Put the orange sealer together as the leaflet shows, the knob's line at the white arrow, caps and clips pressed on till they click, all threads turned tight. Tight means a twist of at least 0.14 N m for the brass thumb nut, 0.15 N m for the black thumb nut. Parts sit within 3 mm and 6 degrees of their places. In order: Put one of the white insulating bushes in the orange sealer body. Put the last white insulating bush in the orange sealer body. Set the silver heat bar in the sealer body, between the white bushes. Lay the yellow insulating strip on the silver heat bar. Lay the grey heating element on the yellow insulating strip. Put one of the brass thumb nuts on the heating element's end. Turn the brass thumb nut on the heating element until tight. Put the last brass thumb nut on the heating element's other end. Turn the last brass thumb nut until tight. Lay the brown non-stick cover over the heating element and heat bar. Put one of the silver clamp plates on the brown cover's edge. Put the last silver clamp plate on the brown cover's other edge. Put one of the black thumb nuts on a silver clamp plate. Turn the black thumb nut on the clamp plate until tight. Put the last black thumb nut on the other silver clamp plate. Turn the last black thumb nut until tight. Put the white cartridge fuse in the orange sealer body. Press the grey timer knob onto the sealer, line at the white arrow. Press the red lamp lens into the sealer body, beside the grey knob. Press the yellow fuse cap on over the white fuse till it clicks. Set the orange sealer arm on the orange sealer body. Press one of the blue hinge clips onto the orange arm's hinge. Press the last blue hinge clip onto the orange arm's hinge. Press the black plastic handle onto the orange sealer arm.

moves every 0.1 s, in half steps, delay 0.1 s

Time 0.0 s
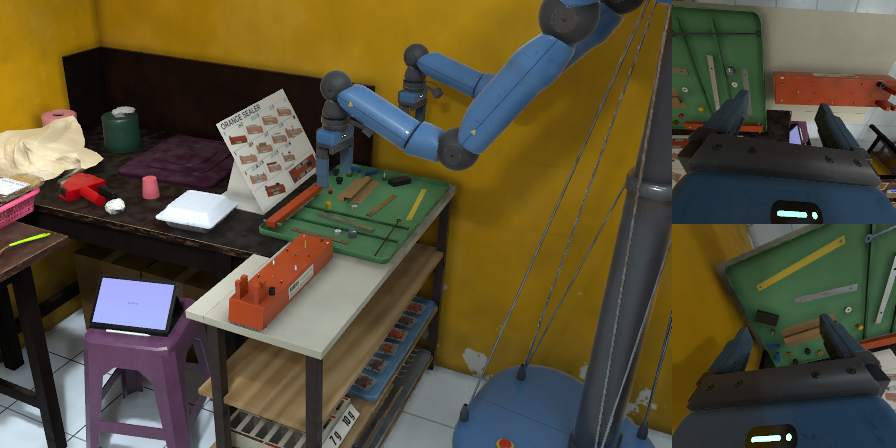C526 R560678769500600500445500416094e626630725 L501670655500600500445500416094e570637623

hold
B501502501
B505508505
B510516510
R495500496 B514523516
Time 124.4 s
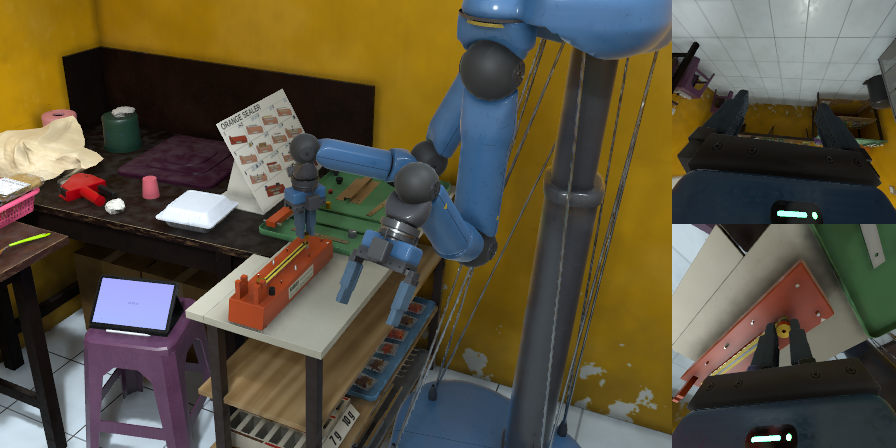C526 R483708652500600500582500558019e561661667 L515665499465583456578500438094e573669572

R501510498
R500510500501500503500
R500510500
R500510500
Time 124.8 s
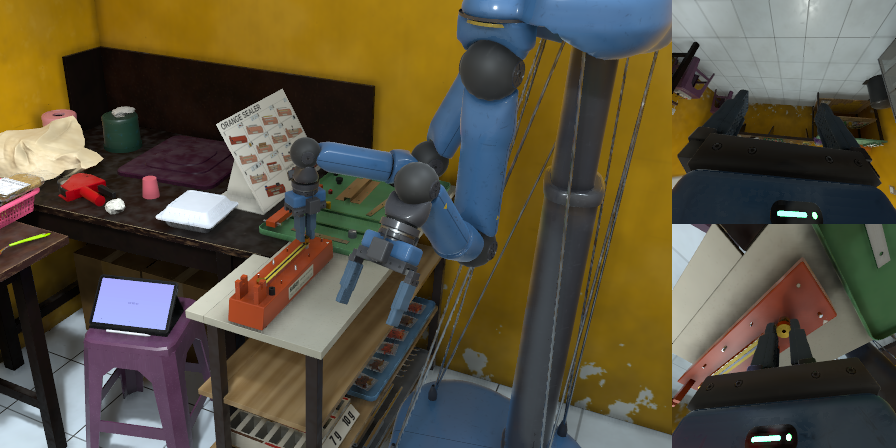C526 R483710651499600500582500558019e561661667 L515665499465583456578500438094e573669572

R500506500
hold
hold
R500504500498524499500
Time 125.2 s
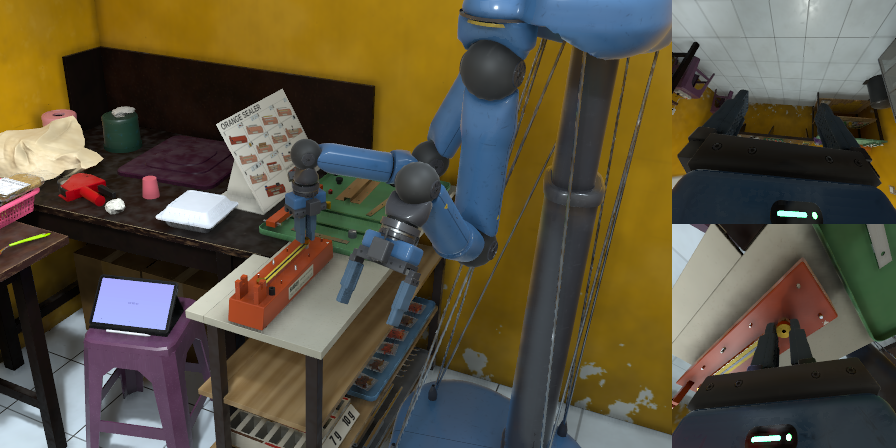C526 R483711651499600501582500558019e561661667 L515665499465582456578500438094e573669572

R500504500498552499500
R500504500500578500500
R500504500500598500500
R500504500500604500500
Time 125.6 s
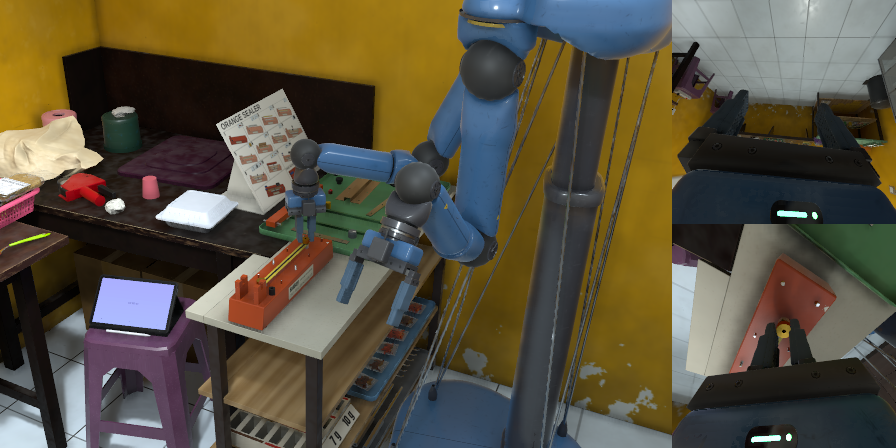C526 R483711651499600500599500516019e561661667 L515665499465583456578500438094e573669572

R500504500500606500500
R500504500500606500500
R500504500500606500500
R500504500500606500500
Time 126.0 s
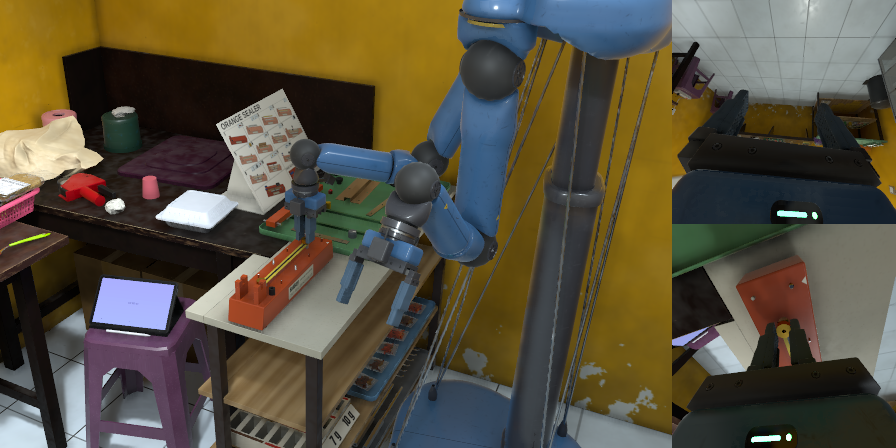C526 R483711651500600501580501440019e561661667 L515665499465583456578500438094e573669572

R500504500500606500500
R500504500500606500500
R500504500500606500500
R500504500500606500500
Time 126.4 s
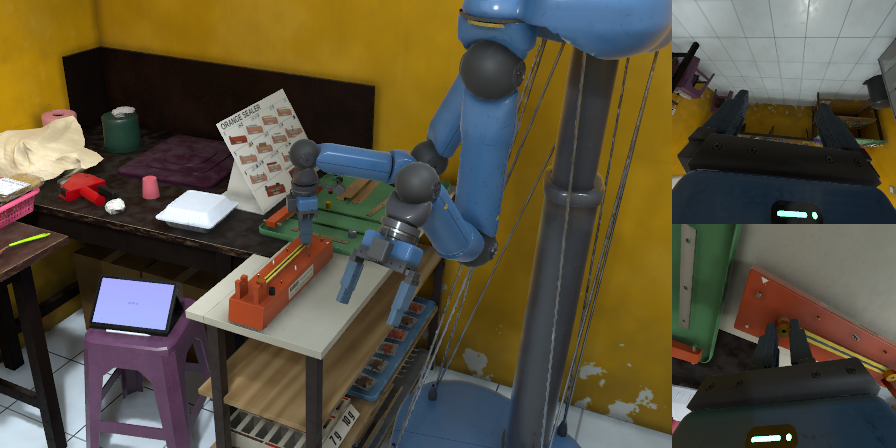C526 R483711651501600501512501401019e561661667 L515665499465582456578500438094e573669572

R500504500500606500500
R500504500500606500500
R500504500499608502500
R500504500499608502500
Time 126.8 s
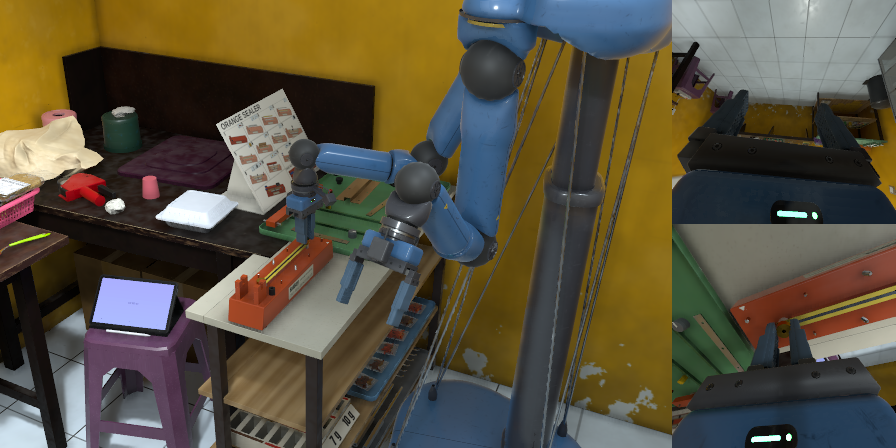C526 R483711651501600500436501423019e561661667 L515665499465583456578500438094e573669572

R500504500500606500500
R500504500500606500500
R500504500500606500500
R500504500500606500500
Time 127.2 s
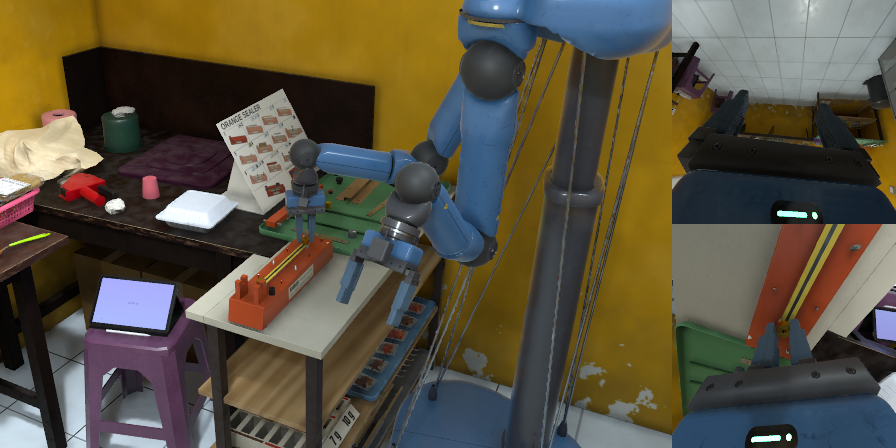C526 R483711651500600500400500493019e561661667 L515665499465583456578500438094e573669572

R500504500500606500500
R500504500499606502500
R500504500499604502500
R500504500500586500500
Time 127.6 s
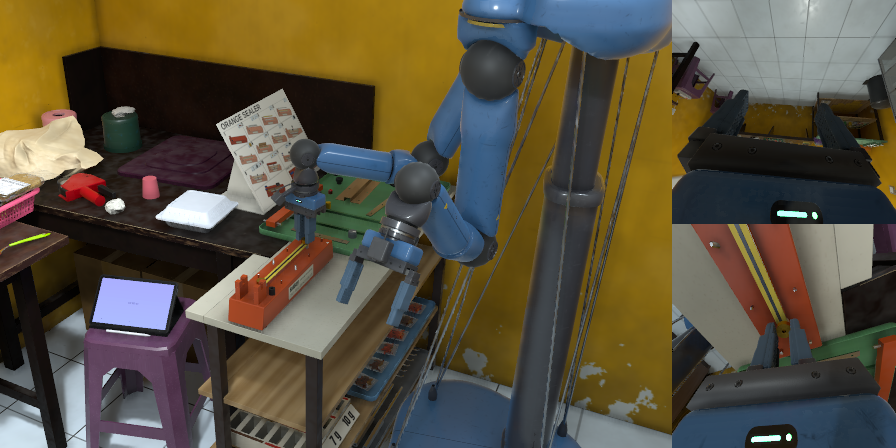C526 R483711651500600500425500567019e561661667 L515665499465583456578500438094e573669572

R500504500500564500500
R500504500500536500500
hold
hold
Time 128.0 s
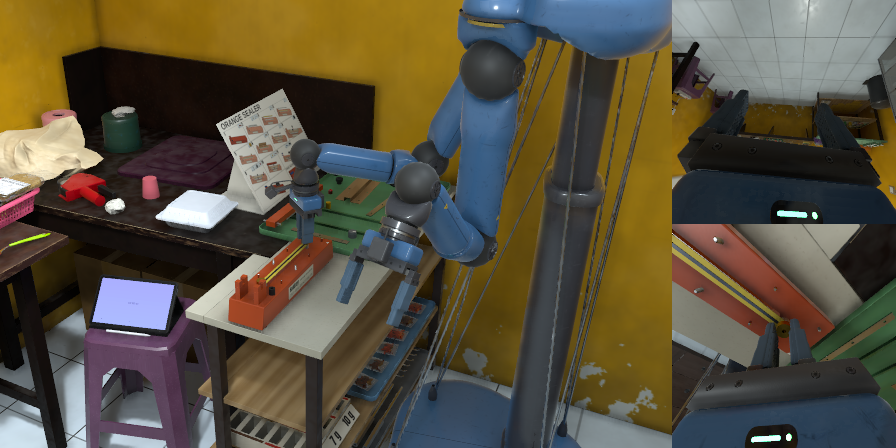C526 R483711651500600500457500590019e561661667 L515665499465583456578500438094e573669572

R500504500500500500510
R500504500500500500509
hold
hold
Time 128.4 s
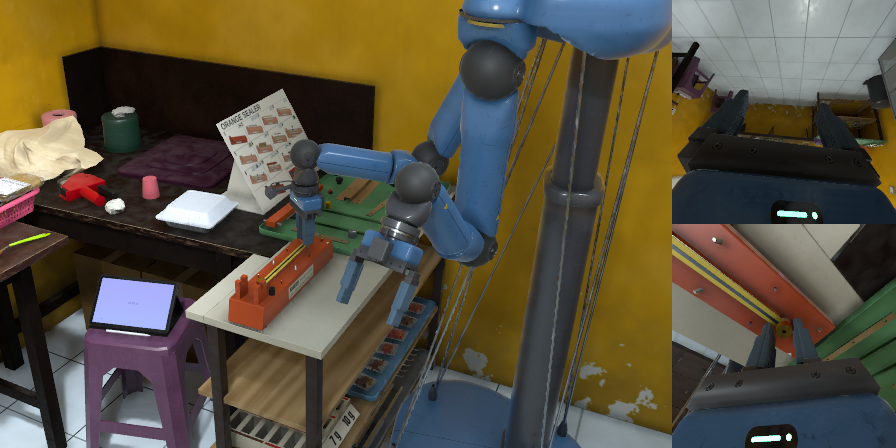C526 R483712651500600500457500590029e561661667 L515665499465583456578500438094e573669572

R500500500500496500500
R502500501500476500500
R500498500500448500500
R500498500500420500500
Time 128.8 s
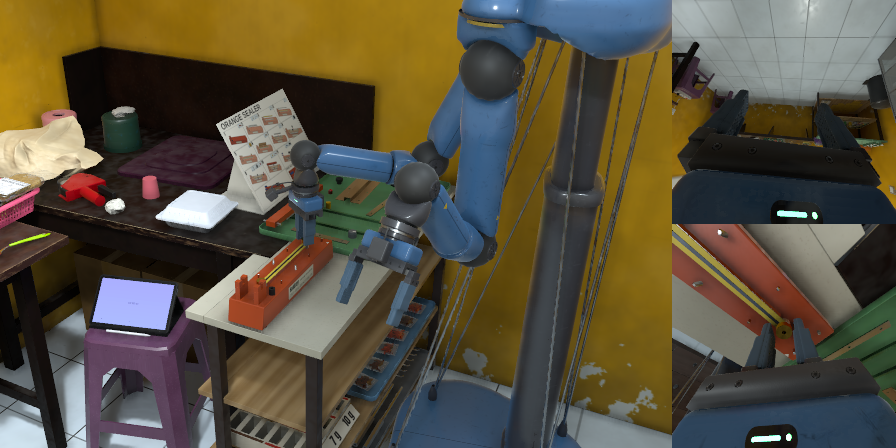C526 R483712651500600500445500584028e561661667 L515665499465583456578500438094e573669572

R500500500500402500500
R500500500500394500500
R500500500500392500500
R500498500500390500500
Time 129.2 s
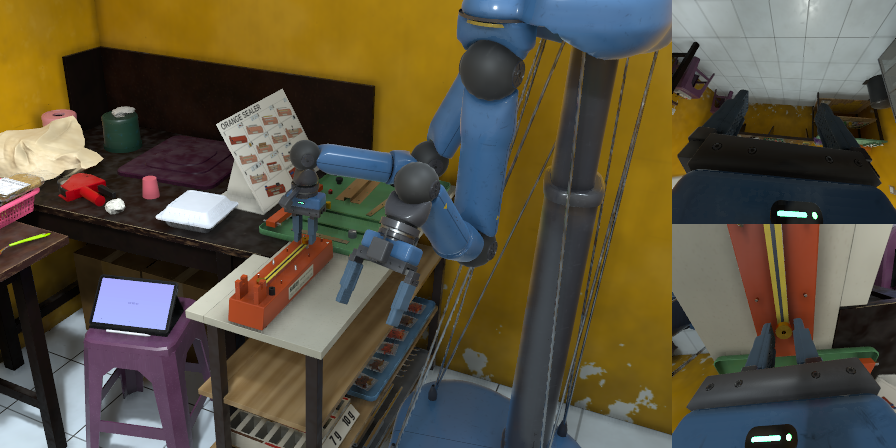C526 R483712651500600500403500524028e561661667 L515665499465583456578500438094e573669572

R502498501500390500500
R500500500501392498500
R500500500501392498500
R500498500500390500500
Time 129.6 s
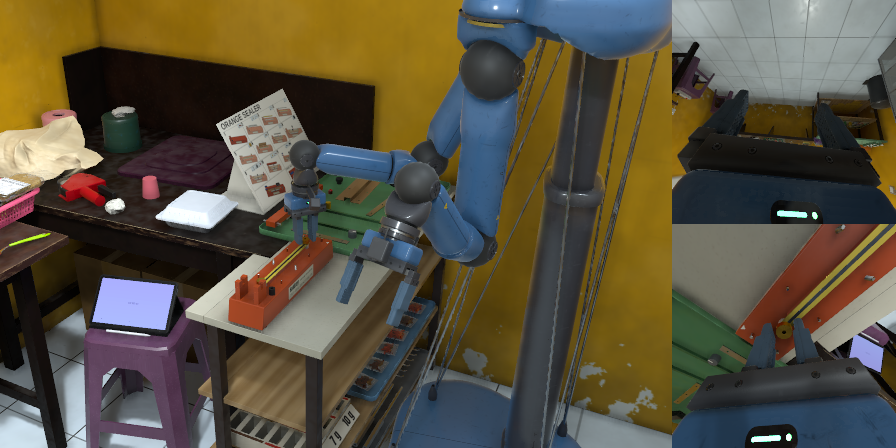C526 R483712651501600500418501443028e561661667 L515665499465583456578500438094e573669572

R502500501500390500500
R500500500500392500500
R500500500500392500500
R500498500500390500500
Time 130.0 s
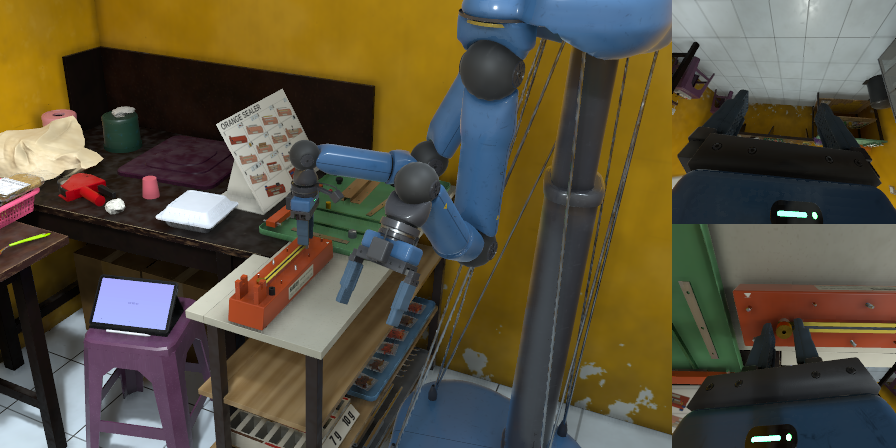C526 R483712651500600500487500401028e561661667 L515665499465583456578500438094e573669572

R500498500500390500500
R500500500500392500500
R500500500500392500500
R500500500500390500500
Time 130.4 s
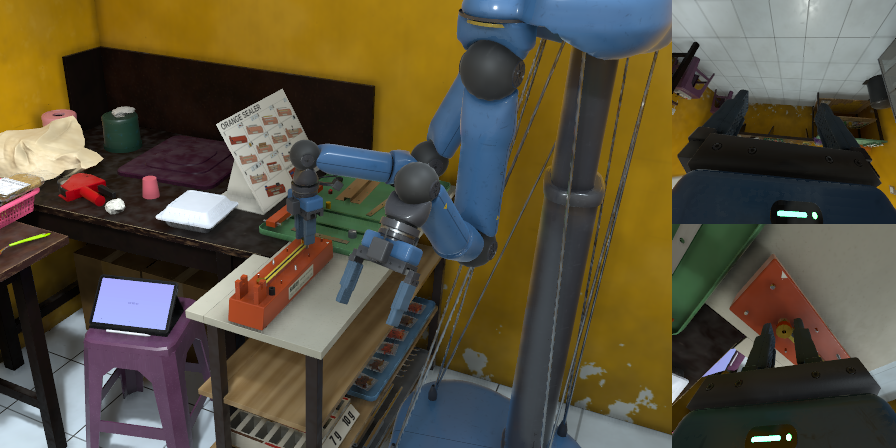C526 R483711651500600500565500424028e561661667 L515665499465583456578500438094e573669572

R500500500500390500500
R500500500500392500500
R500498500500392500500
R500498500502392501500
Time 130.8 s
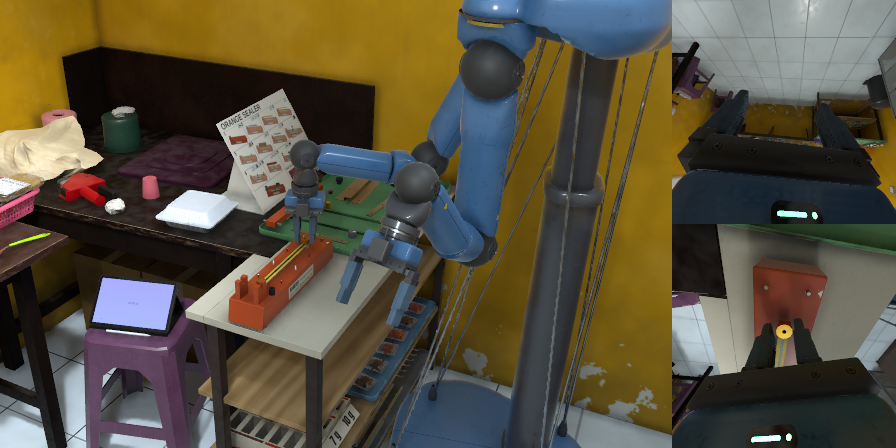C526 R483712651500600500600500498028e561661667 L515665499465583456578500438094e573669572

R500500500502390501500
R502500501500390500500
R502498501500394500500
R500498500500412500500
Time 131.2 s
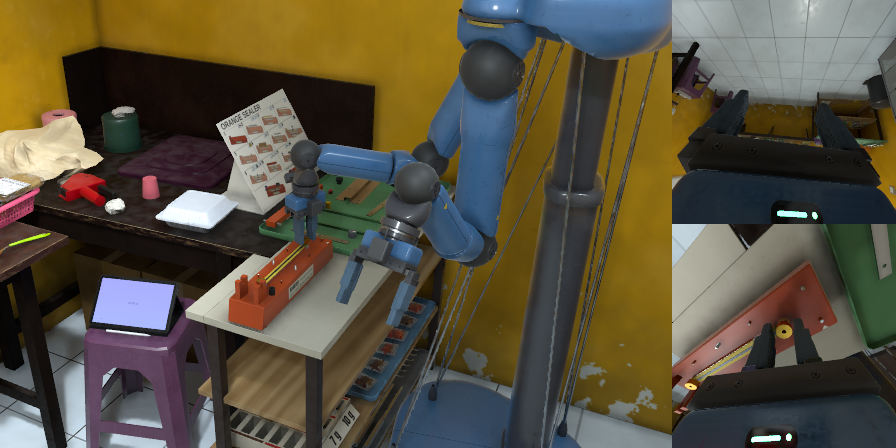C526 R483711651499600500568500573028e561661667 L515665499465583456578500438094e573669572

R500500500500436500472
R500500500500464500500
hold
hold
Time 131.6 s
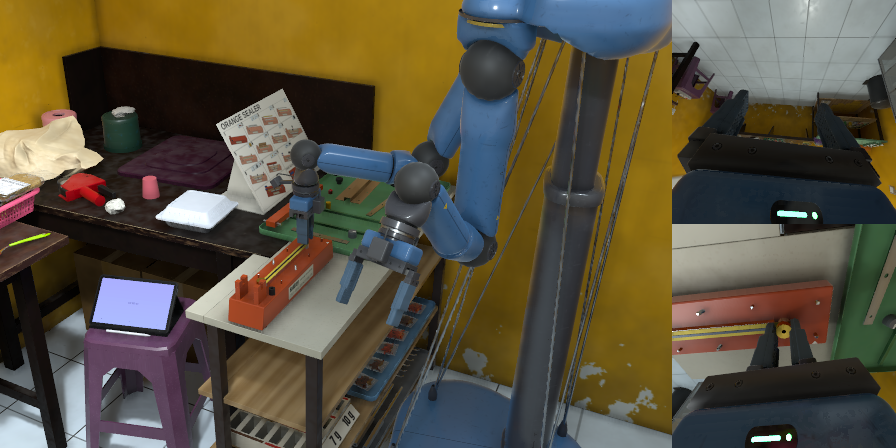C526 R483711651499600500533500594020e562661667 L515665499465583456578500438094e573669572

R500500500500506500500
R500500500500526500500
R500500500500552500500
R500500500500580500500
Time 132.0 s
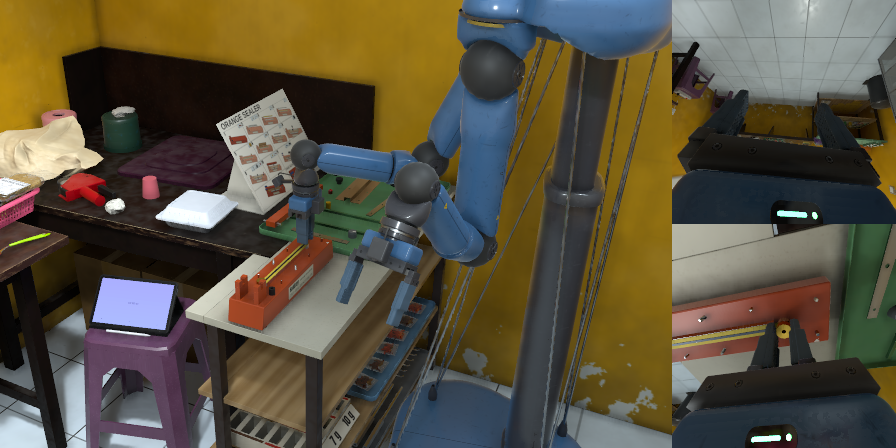C526 R483711651499600500547500588019e561661667 L515665499465583456578500438094e573669572

R500500500500600500500
R500500500500606500500
R500500500500608500500
R500500500500610500500
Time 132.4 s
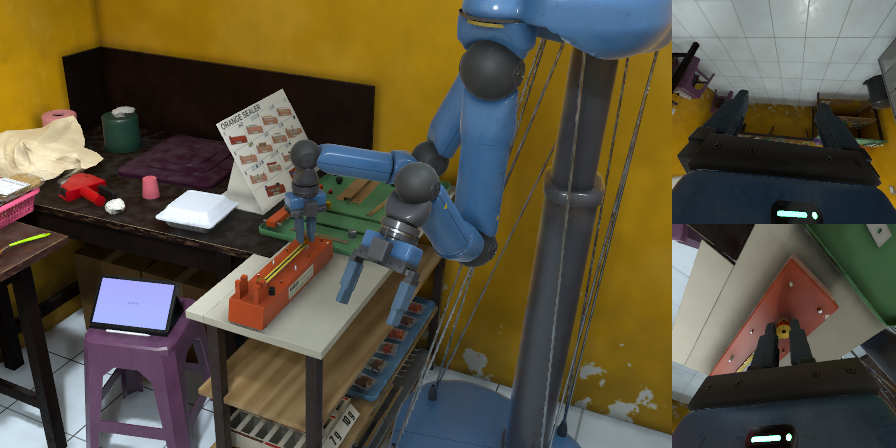C526 R483711651500600501595500533019e561661667 L515665499465583456578500438094e573669572

R500500500500610500500
R500500500499608502500
R500500500499608502500
R500500500500610500500
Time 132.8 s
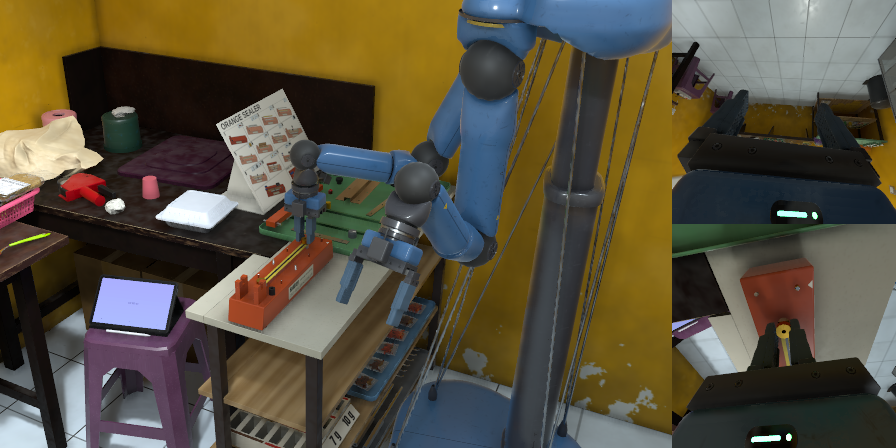C526 R483711651500600501587500451019e561661667 L515665499465583456578500438094e573669572

R500500500500610500500
R500500500500608500500
R500500500500608500500
R500500500500610500500
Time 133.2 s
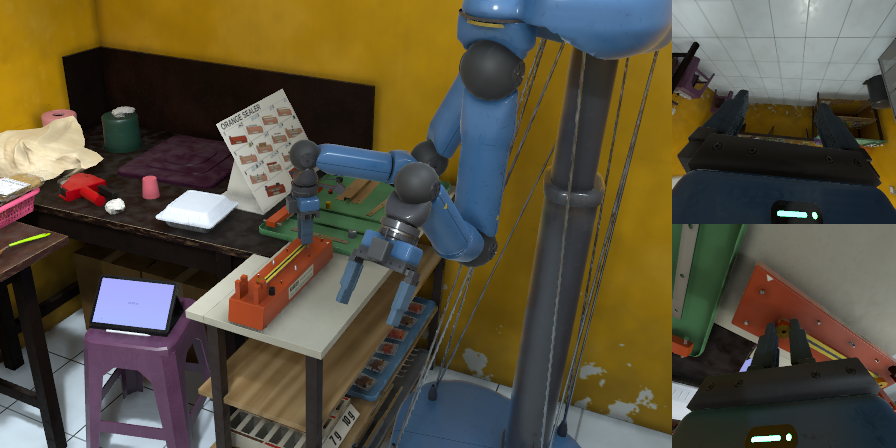C526 R483711651500600501522500402019e561661667 L515665499465583456578500438094e573669572

R500500500500610500500
R500500500500608500500
R500500500500608500500
R500500500500610500500
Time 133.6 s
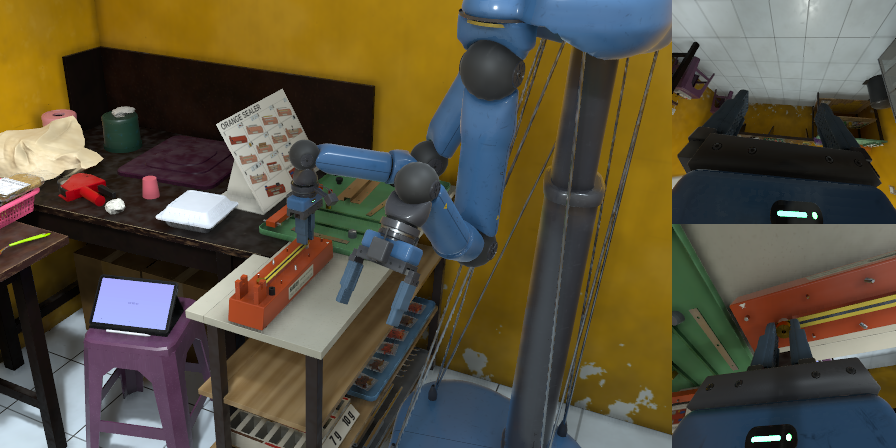C526 R483711651501600500442501418019e561661667 L515665499465583456578500438094e573669572

R500500500500610500500
R500500500500608500500
R500500500500608500500
R500500500500610500500
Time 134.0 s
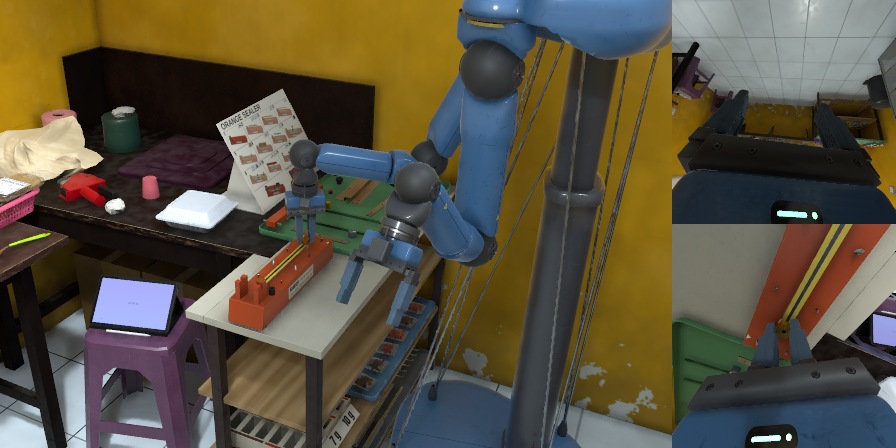C526 R483711651501600499401501488019e561661667 L515665499465583456578500438094e573669572

R500500500500610500500
R500500500500608500500
R500500500500604500500
R500500500500588500500
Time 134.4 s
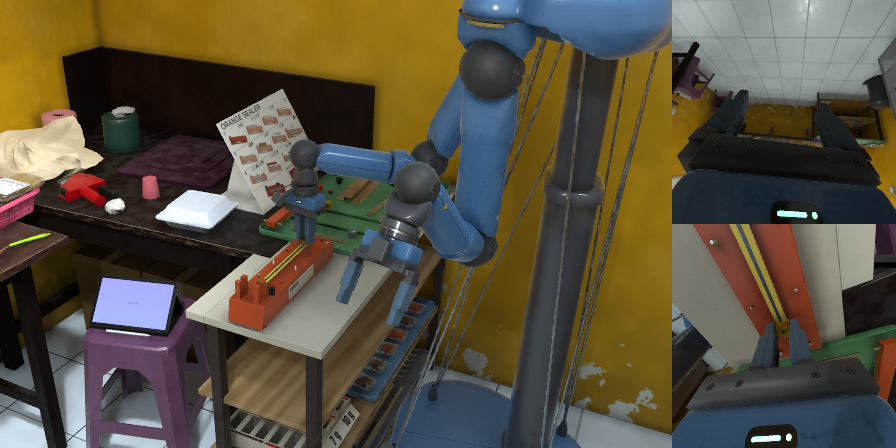C526 R483711651500600499425501566019e561661667 L515665499465583456578500438094e573669572

R500500500500566500500
R500500500500536500500
R500500500500512500500
hold
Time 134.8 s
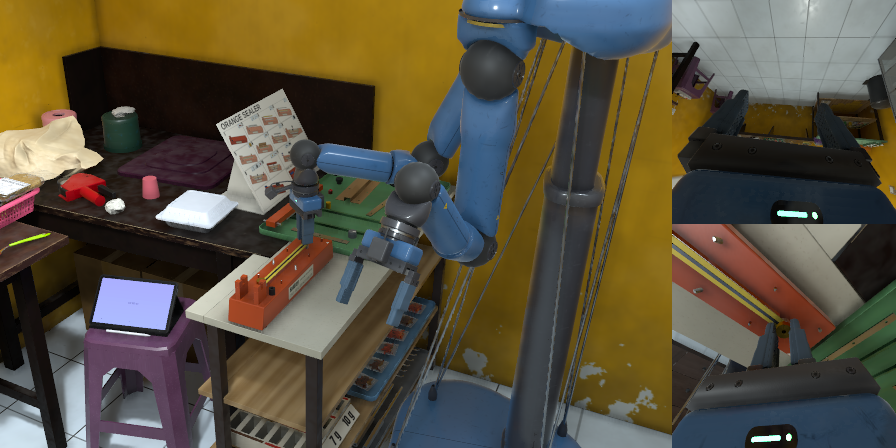C526 R483711651500600499457501590019e561661668 L515665499465583456578500438094e573669572

hold
R500500500500500500510
R500500500500500500509
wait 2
R500500500500496500500
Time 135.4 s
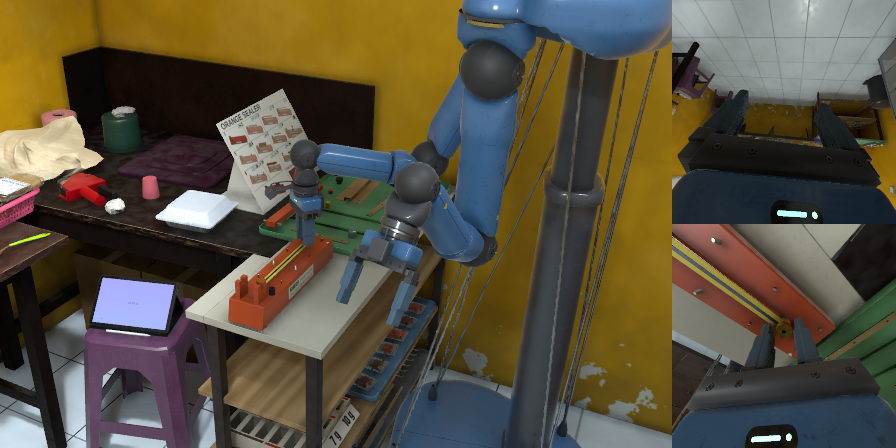C526 R483712651500600499458501591029e561661668 L515665499465583456578500438094e573669572

R500500500500474500500
R500500500500448500500
R500498500500420500500
R500498500500400500500
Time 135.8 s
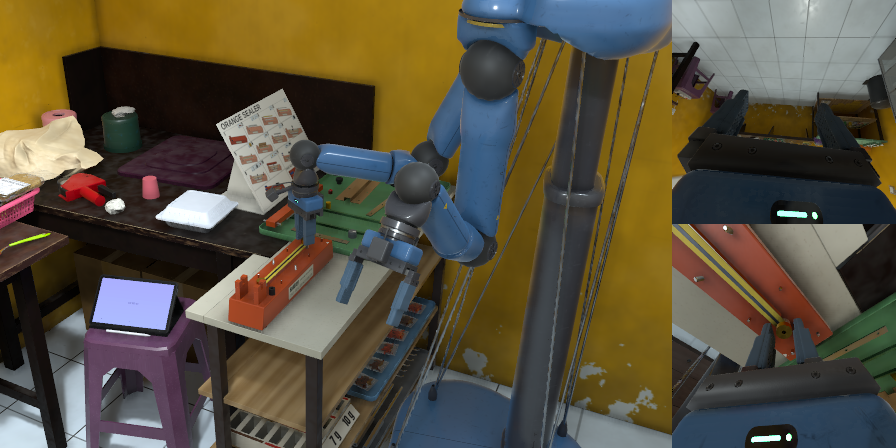C526 R483712651500600499440501580028e561661667 L515665499465583456578500438094e573669572

R500500500500394500500
R502500501500392500500
R500500500500390500500
R500500500500390500500
